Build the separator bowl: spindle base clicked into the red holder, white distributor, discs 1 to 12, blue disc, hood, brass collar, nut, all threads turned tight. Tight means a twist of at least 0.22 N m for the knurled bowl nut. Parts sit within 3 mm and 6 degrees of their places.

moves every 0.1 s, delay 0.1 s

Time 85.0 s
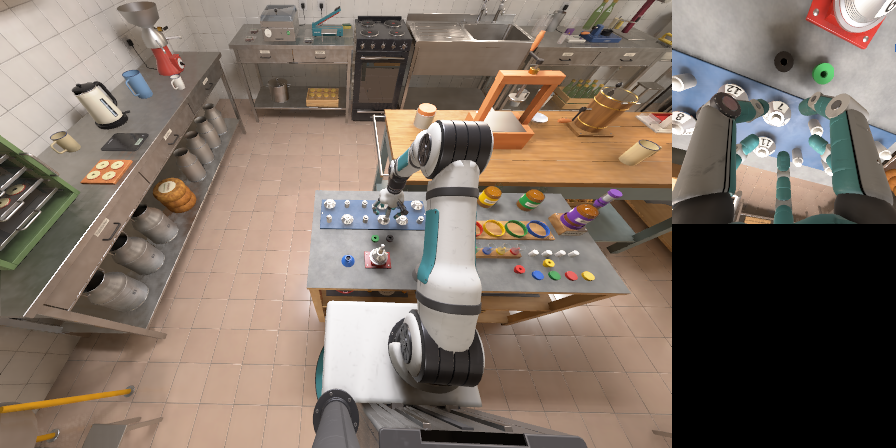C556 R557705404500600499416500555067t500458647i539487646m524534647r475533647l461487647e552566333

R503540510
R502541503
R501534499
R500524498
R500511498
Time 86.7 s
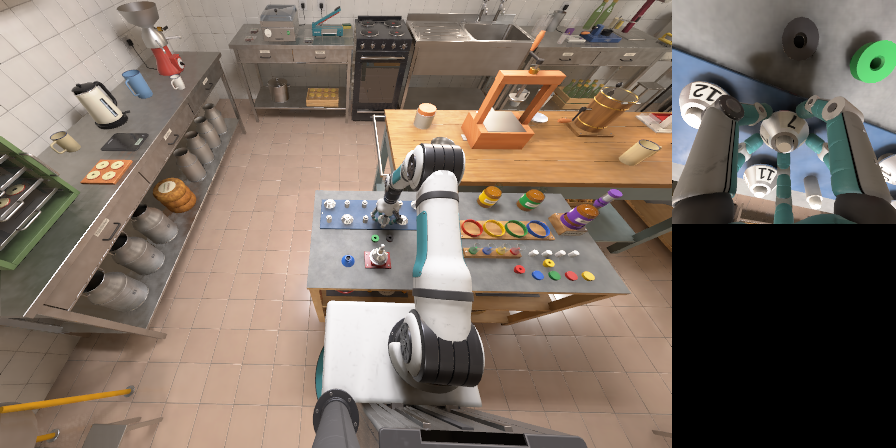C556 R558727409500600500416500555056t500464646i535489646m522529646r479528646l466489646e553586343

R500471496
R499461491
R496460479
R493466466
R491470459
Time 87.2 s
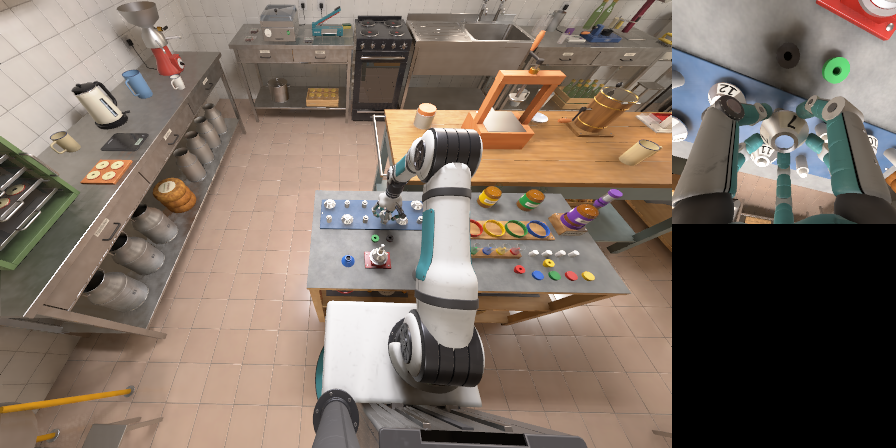C556 R557711403500600500416500555056t500464646i535489646m522529646r479528646l466489646e553573337

R490472457
R490473456
R491474456
R491477455
R490481453
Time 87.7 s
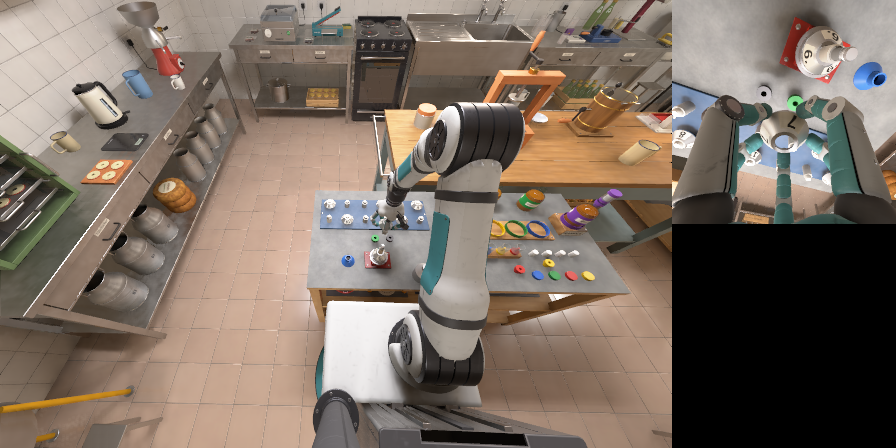C556 R552696380500600501416500555056t500464646i535489646m522529646r479528646l466489646e550553322

R489487453
R490493455
R493498465
R496500477
R498500488m496497499
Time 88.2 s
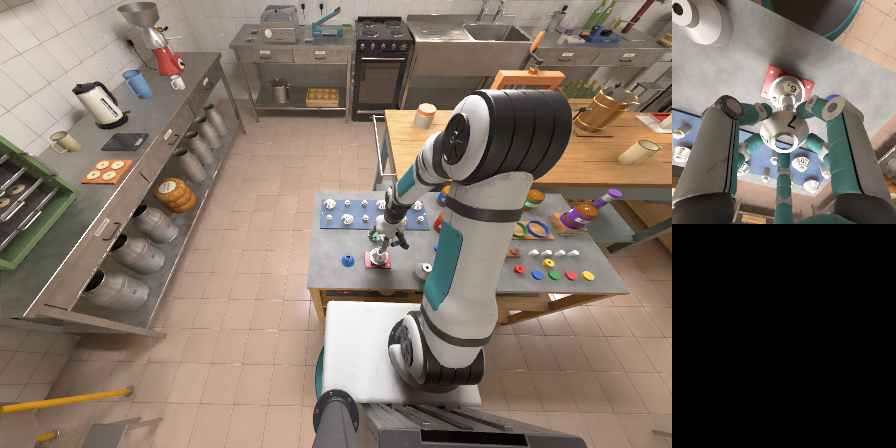C556 R547692359500600500416500555056t500464646i535489646m522529646r479528646l466489646e547542308

hold
R501499499
hold
R501500499
R501507499
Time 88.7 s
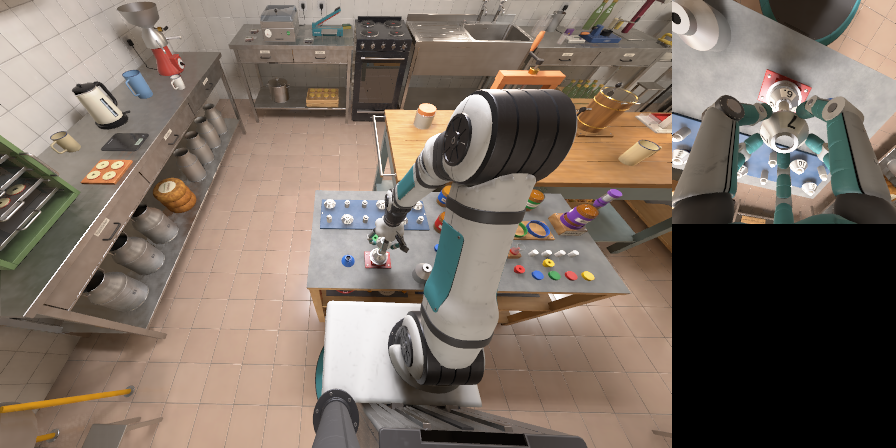C556 R546692357500600500416500555056t500464646i535489646m521530646r479528647l466489646e547541307

R501516500
R501528500
R501536500i496501499m497496498l503502499
R501536499
R501530499t500503499i497500499m498497499r503497499l502501499
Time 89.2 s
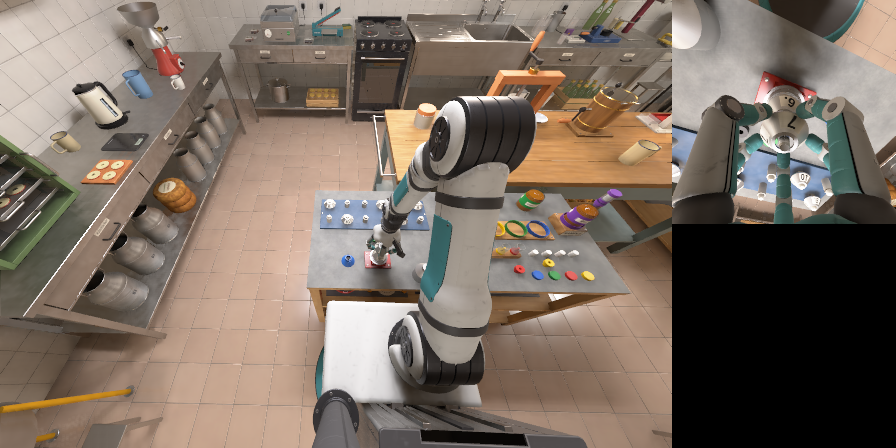C556 R546705358500600499416500555056t500464646i535489646m521530646r479528647l466489646e547548316

R501524499t500501500i499500500m499499500r501499500l501500500
R501519498t500499500i501500500m500501500r499500500l500499500
R501511499
R501504499t500499500i501500500m500501500r500501500l499500500
Rt500499500i501500500m501501500r500501500l499500500
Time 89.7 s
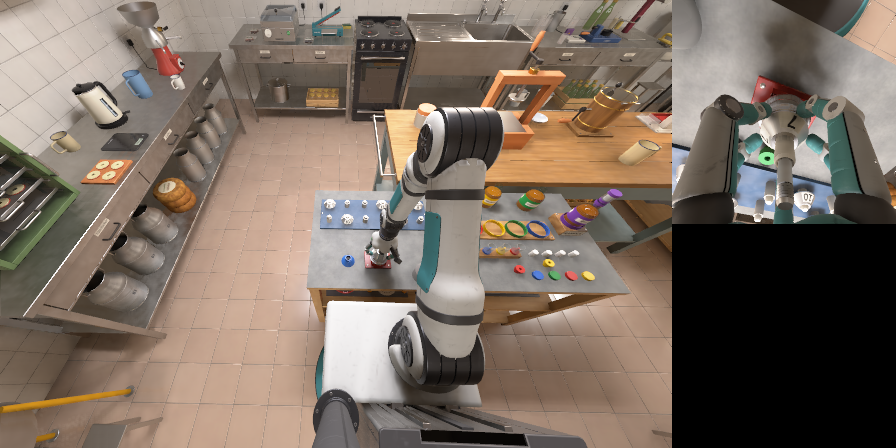C556 R546716358500600500416500555058t500463646i536488646m522531646r478529647l465488646e547556325

Rt500497500i503499500m502502500r499503500l497499500
Rt500497500i503499500m502503500r498503500l497499500
Rt500497500r498503500l497499500
R501498500l498499500
R501491500m501501500r499502500l498500500
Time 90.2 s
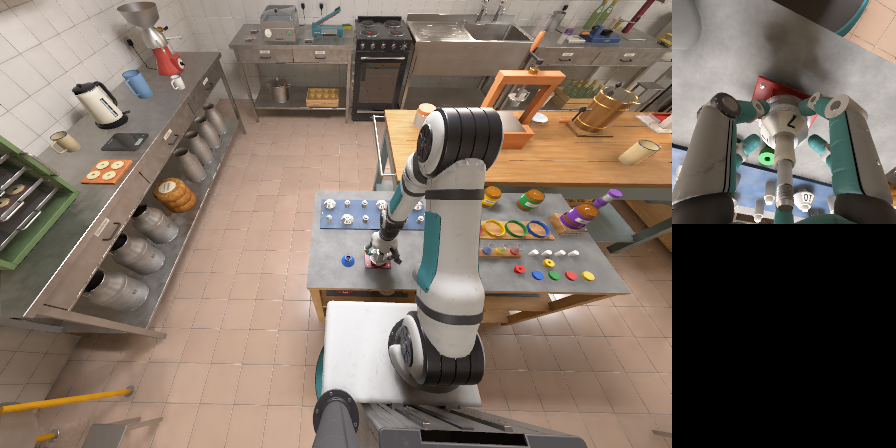C556 R546716357500600500416500555066t500459646i539487646m524533646r476533647l462487646e547556326

R501481499i501500500
R500466499l499500500
R501454499
R508453508
R517462519
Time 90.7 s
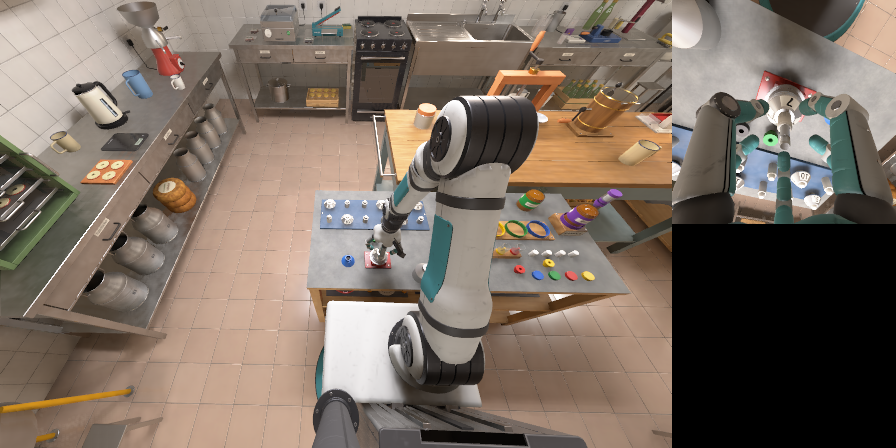C556 R547700358500600500416500555068t500459646i540487646m525534646r475534647l460487646e547547316

R526481532
R532498541
R535509544
R536512544
R535514542
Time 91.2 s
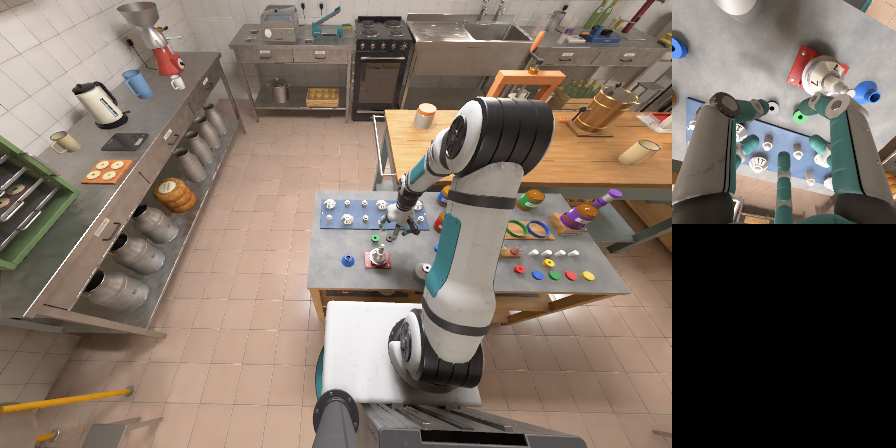C556 R561695377500600499416500555068t500459646i540487646m525534646r475534647l460487646e553549317

R534514542
R534514542
R535515543
R534515543
R534514543
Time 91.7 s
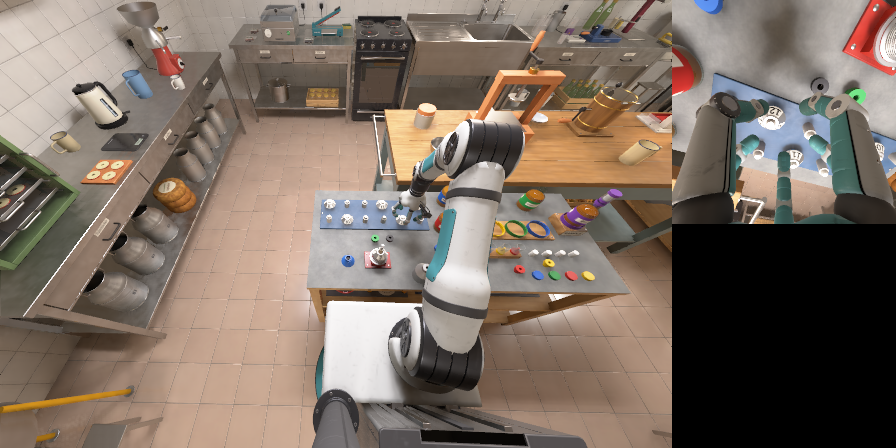C556 R580704400500600499416500555068t500459646i540487646m525534646r475534647l460487646e563565331

R534514542
R534514542
R531514540
R528513537
R524517531
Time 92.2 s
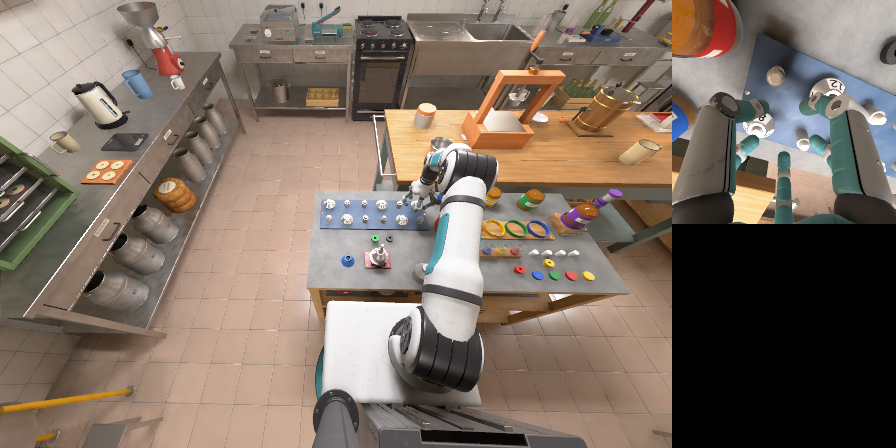C556 R596712423500600499416500555068t500459646i540487646m525534646r475534647l460487646e571589341

R519527523
R512533514
R505529506
R500518501
R499507499
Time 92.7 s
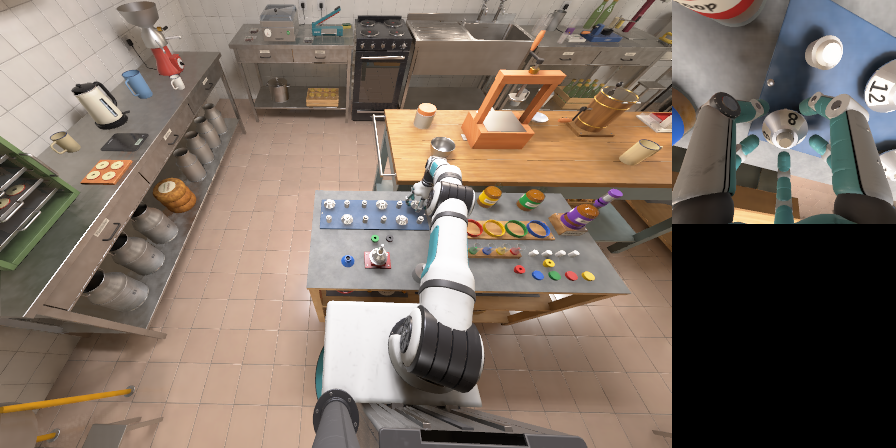C557 R604726431500600499416500555068t500459646i540487646m525534646r475534647l460487646e575617345

hold
hold
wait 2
R499498499
hold
R499498499
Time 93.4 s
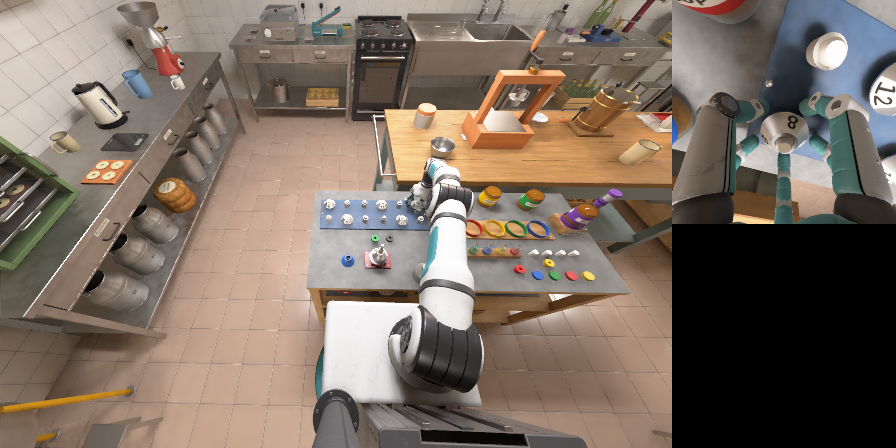C556 R603727432500600500416500555068t500459646i540487646m525534646r475534647l460487646e575618345

R499499499
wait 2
Rt500503500i497501500m499498500r502497499l502501500
Rt500505500i495501500m497496500r503495499l504501500
Rr503496500l504501500
Rt500504500i496501500m497496500r503496500l504501500
Rt500501500m499498500r501499500l502500500
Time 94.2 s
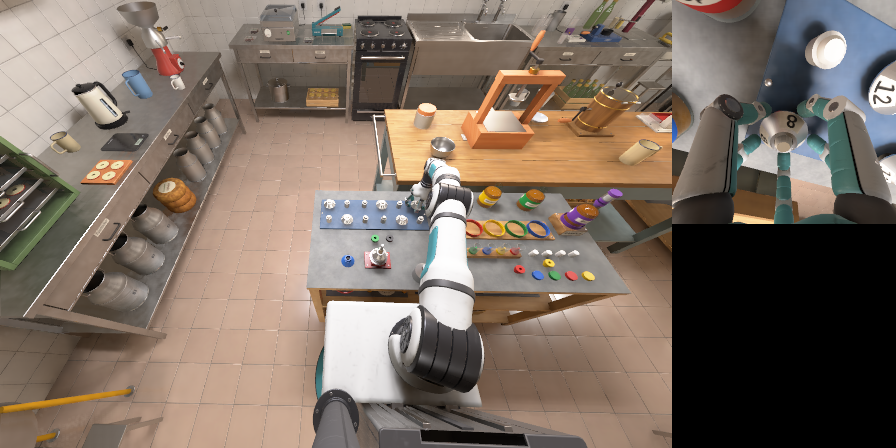C556 R603727432500600500416500555060t500463646i536488646m522531646r478531646l463488646e575618345

Rt500504499i495502499m497496499r503496499l505501499
R500495499r503496498
R500488499i495502498m497496498r503495498
R498477497t500504499l504502499
R495465492
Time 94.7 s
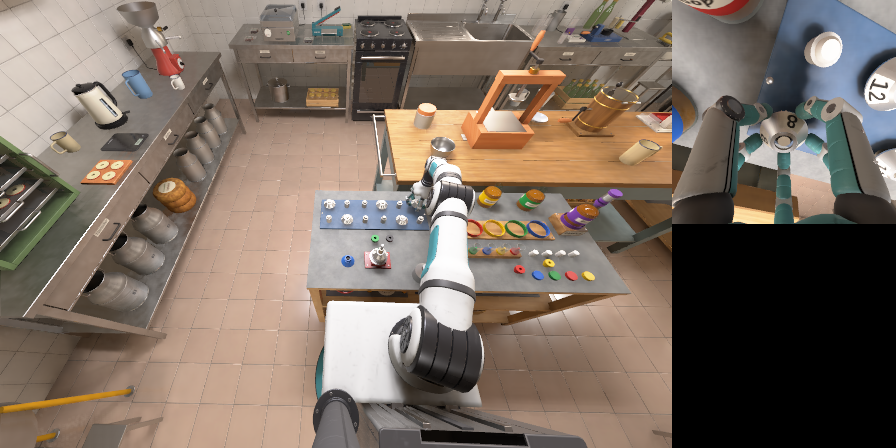C556 R603724432500600500416500555056t500464646i534489646m521529646r478529646l466489646e574616345

R489462485i496501499m498497499
R481471474
R475481467
R472484462
R470485459
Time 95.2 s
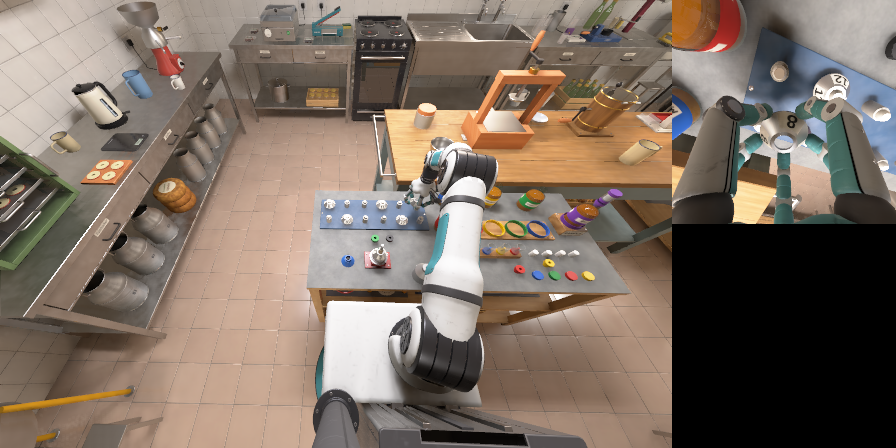C556 R594709421500600501416500555056t500464646i534489646m521529646r478529646l466489646e571589341

R468485458
R468485458
R469485458
R469485458
R469485458
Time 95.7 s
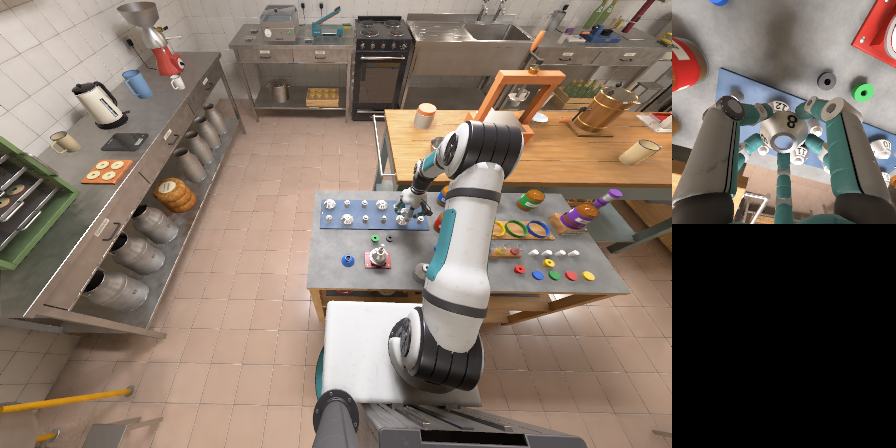C556 R578702399500600501416500555056t500464646i534489646m521529646r478529646l466489646e563566332

R469484458
R469484458
R469485459
R469487458
R469490458
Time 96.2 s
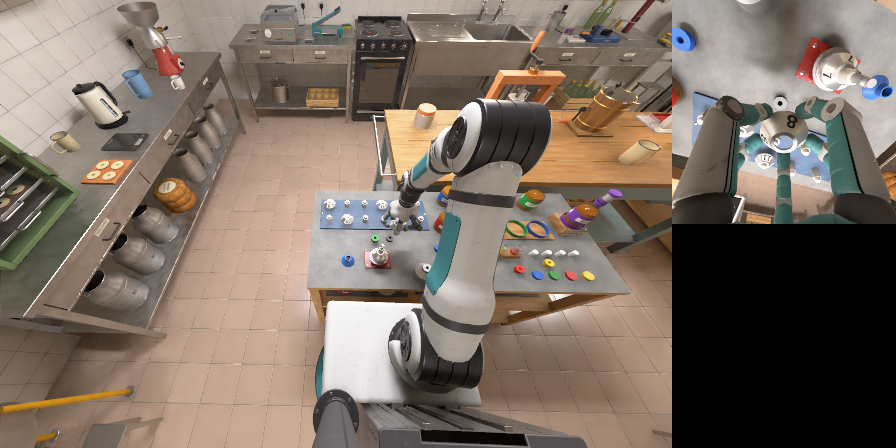C556 R561694377500600501416500555056t500464646i534489646m521529646r478529646l466489646e555550319

R470493459
R472496461r504496499
R478499470
R486500481
R494500491
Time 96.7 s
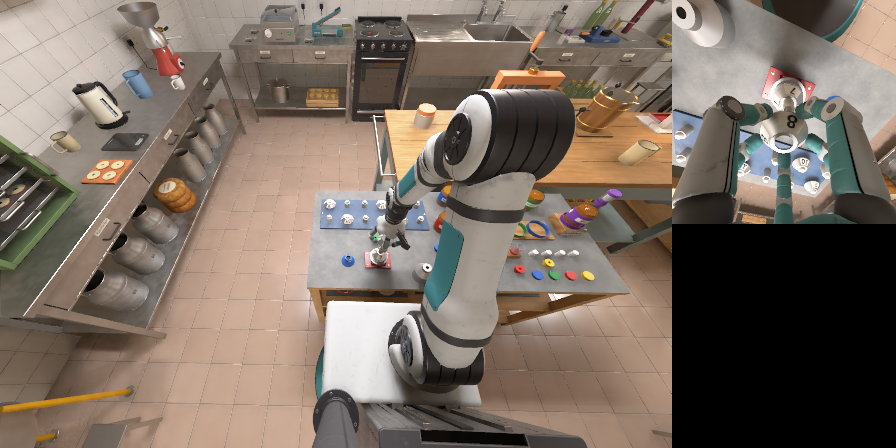C556 R547692359500600500416500555056t500465646i534489646m521529646r479530647l466489646e547541308

hold
hold
hold
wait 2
R502499498
hold
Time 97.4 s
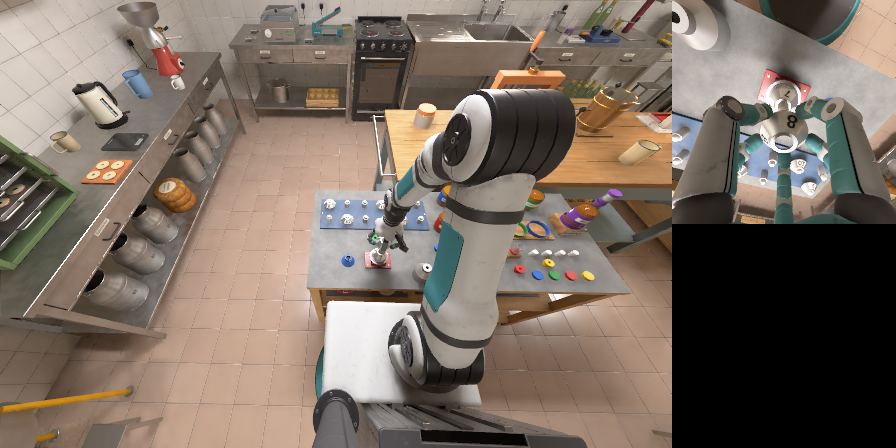C556 R546692358500600500416500555056t500465646i534489646m521529646r479530647l466489646e547541307

R502499499
hold
R501500499
R501501499
R501507499
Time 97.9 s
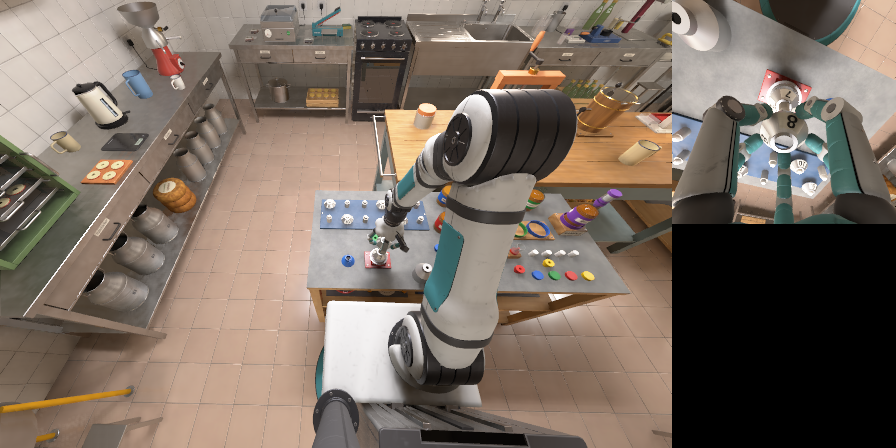C556 R546692357500600500416500555056t500465646i534489646m521529646r479530647l466489646e547541307

R501516499
R501528499
R500535499
R500534499
R501528498t500503499i497501499m497498500r502496499l503500499
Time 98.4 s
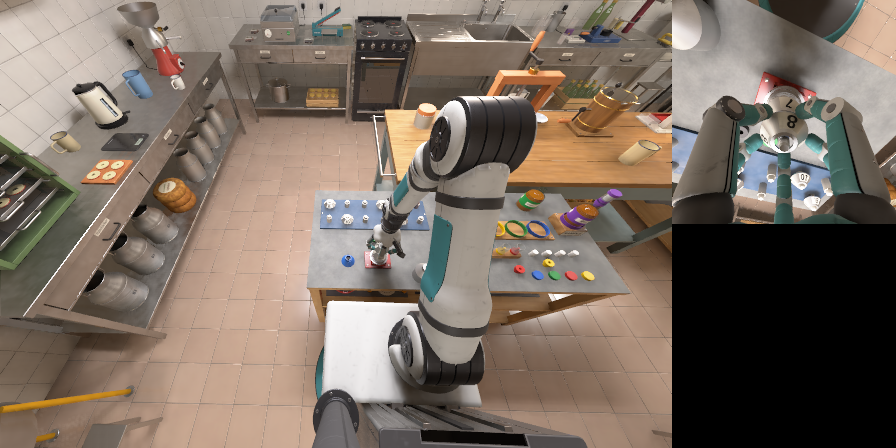C556 R546705357500600500416500555056t500465646i534489646m521529646r479530647l466489646e547547316

R501523498t500501500i499500500m499499500r501499500l501500500
R501518499t500499500i501500500m500500499r500501500l499500500
R501510499m501500500
R501503499t500499500i501500500m501501500r500501500l499500500
Rt500499500r499501500l499500500
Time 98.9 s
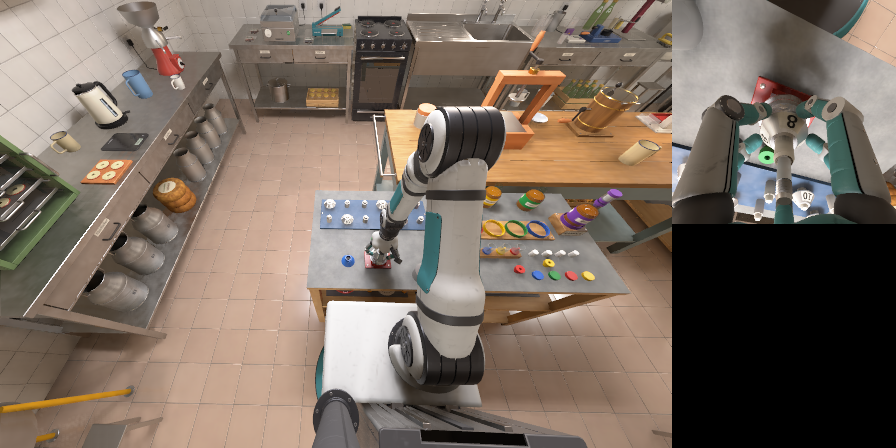C556 R546715357500600500416500555058t500463647i535489647m522530646r478531647l465489646e547555325

Rt500497500i503499500m502503500r498502500l497499500
Rt500496500i504498500r497503500l496499500
Rt500496500l497499500
Rl498499500
R501497499i501500500
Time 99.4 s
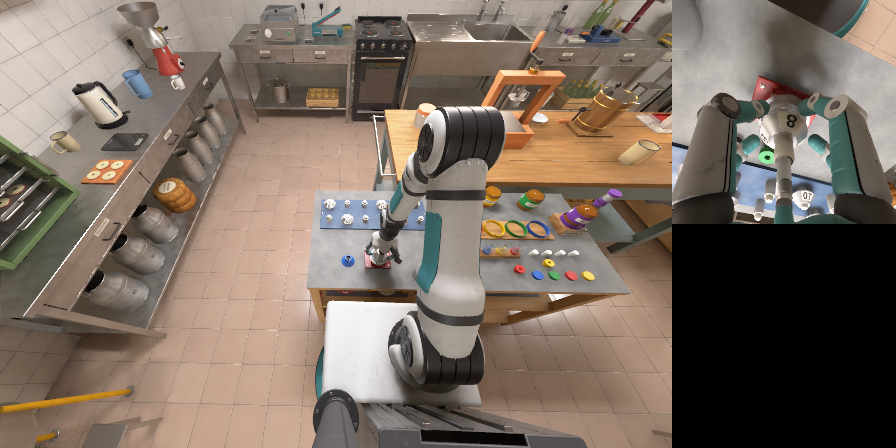C556 R546715357500600500416500555066t500459647i539487647m524533646r476534647l461488647e547556325

R501490499i501500500
R501481499m500501500
R501465499
R499454501
R492456511
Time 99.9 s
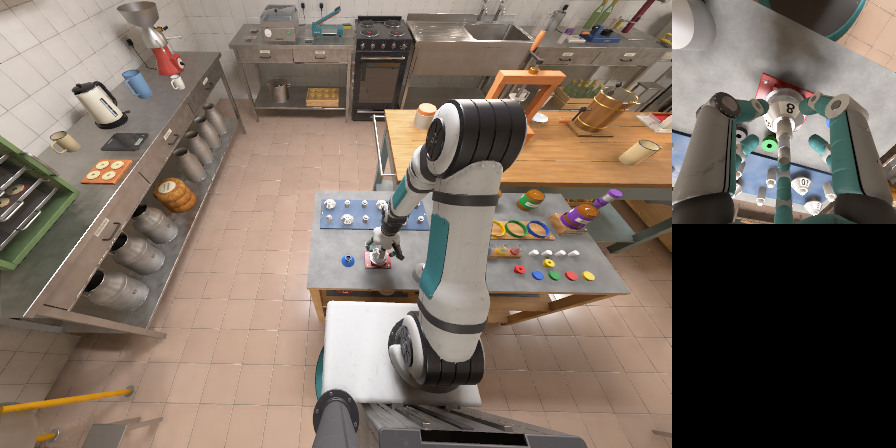C556 R546704357500600500416500555068t500458647i540487647m524534647r475534647l460487647e547550318

R483467523
R475485535
R470500542
R468510545
R469513545
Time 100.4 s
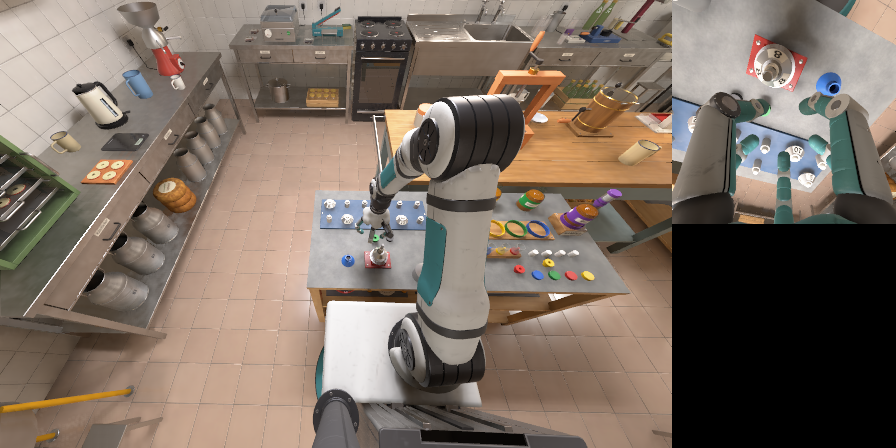C556 R534694374500600500416501555068t500458647i540487647m524534647r475534647l460487647e542547315

R469514543
R469514543
R469514544
R469514544
R469514544
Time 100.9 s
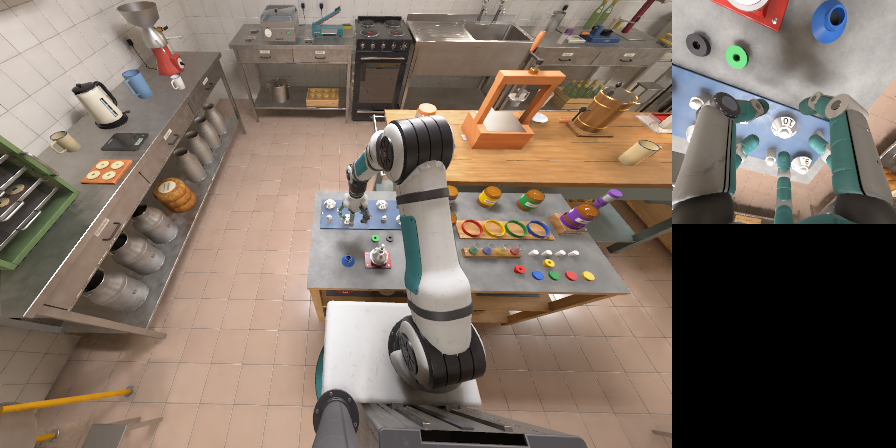C556 R517702398500600499416501555068t500458647i540487647m524534647r475534647l460487647e533562329

R469514543
R470514543
R470514543
R472513540
R474512536
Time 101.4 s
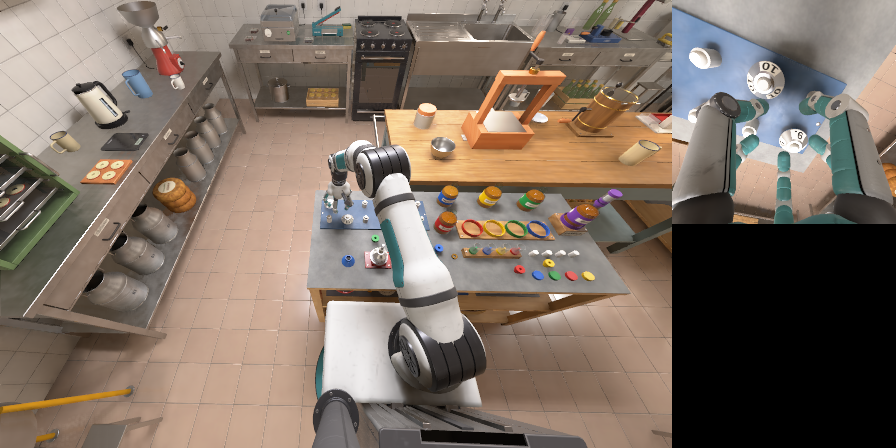C556 R501710421500600499416501555068t500458647i540487647m524534647r475534647l460487647e525585340

R479516530
R485527523
R491533514
R496528506
R499517501
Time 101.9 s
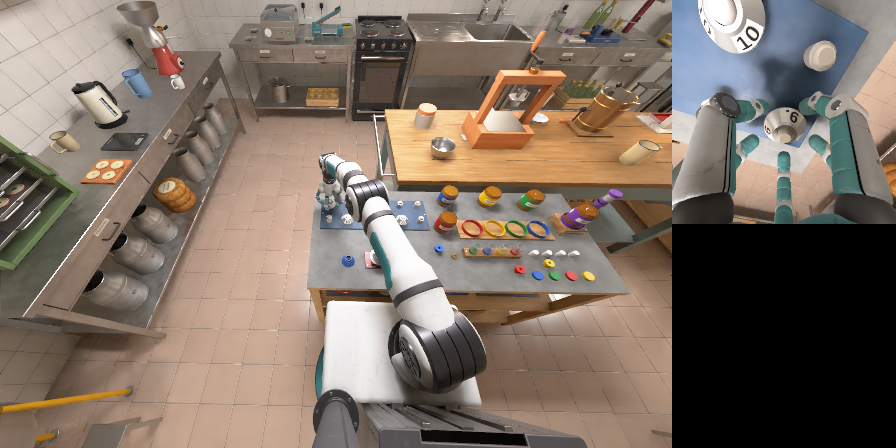C557 R492724433500600499416501555068t500458647i540487647m524534647r475534647l460487647e520615345

hold
R501501499
hold
hold
Rt500504500i497501500m499497500r502497500l503501500
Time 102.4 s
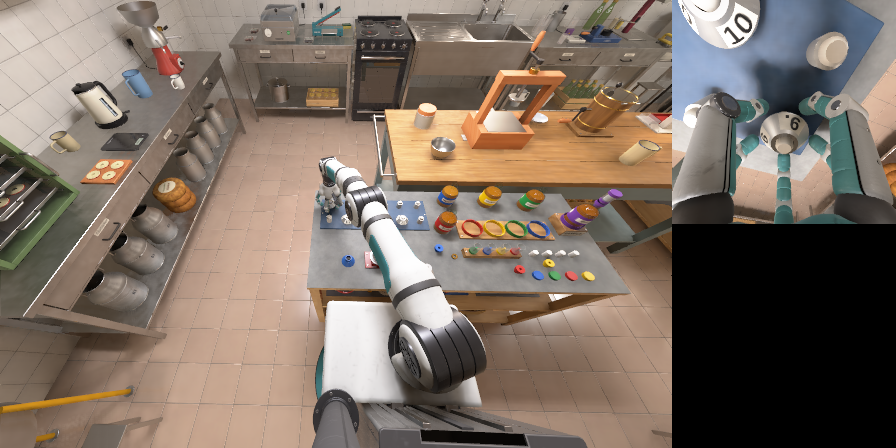C556 R492727433500600500416500555068t500458647i540487647m524534647r475534647l460487647e520621345

Rt500505500i495502500m497496500r503495500l505501500
Rt500505500r503495500l505501500
Rt500501500i499501500m499499500r501499500l501500500
Rt500505499i494502499m497495499r504495498l505502499
Ri494502498m497495498l505502498
R501495498r504495498
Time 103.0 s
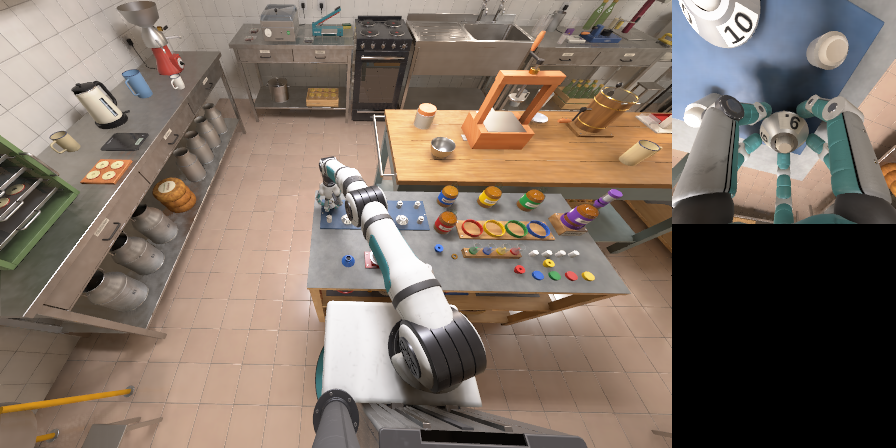C556 R492727434500600500416500555058t500463647i535489647m522530646r478529647l465488646e520621345

R501488498m497496499
R502476497
R506464492m497496499
R511461485
R518471475
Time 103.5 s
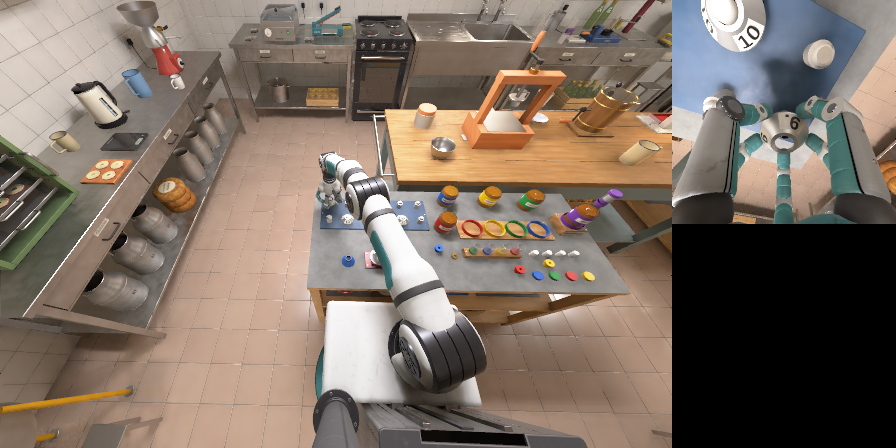C557 R493718432500600500416500555056t500464647i534489646m521529646r479529646l466489646e521610345

R523482467
R528485462
R530485459
R531484457
R531485456
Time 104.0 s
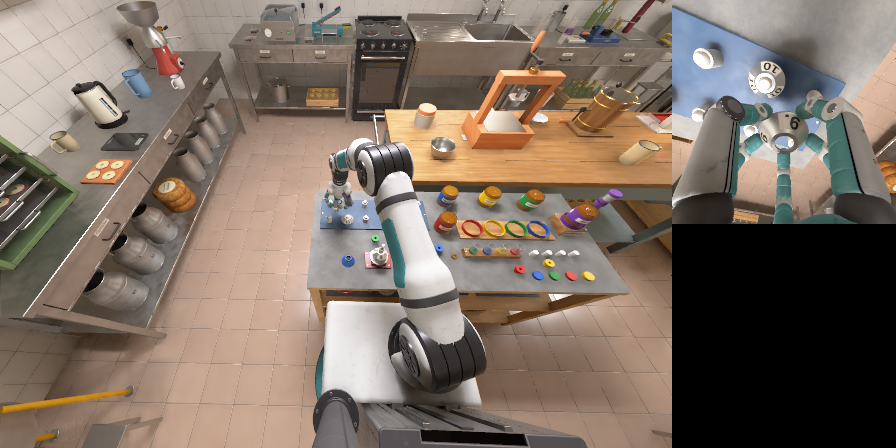C556 R504707416500600501416499555056t500464647i534489646m521529646r479529646l466489646e526580339

R531485456
R530485457
R531484457
R531485457
R531485457
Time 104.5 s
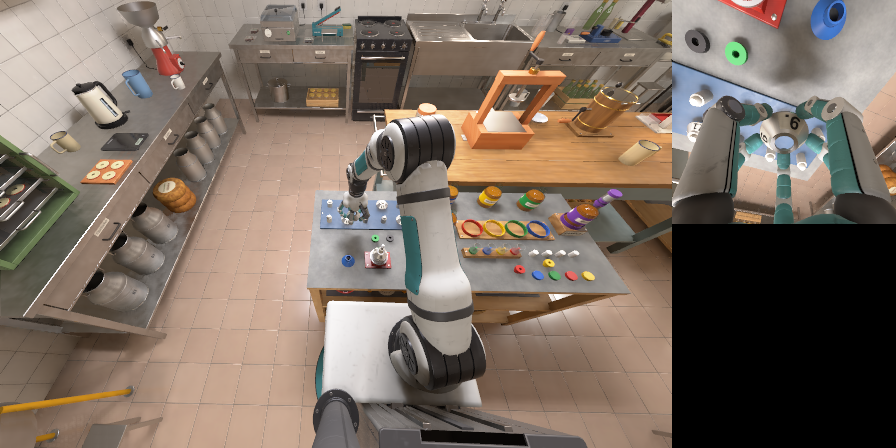C556 R520699394500600501416499555056t500464647i534489646m521529646r479529646l466489646e534560327

R530485457
R531486457
R531489457
R531493457
R529496460
